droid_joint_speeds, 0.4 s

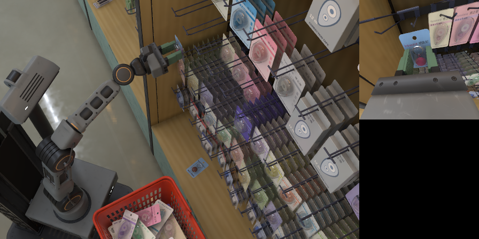R joints -64 3 70 119 -22 58, 351 460 768, 70 71 11, 71 -70 -1, 31. Torso joints 123. Camera 621 -340 1949, -13 43 -89, 94 33 2

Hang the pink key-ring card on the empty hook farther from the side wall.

[-0.01, 0.10, -0.28, 0.55, -0.23, -0.54, 0.72, 0.000]
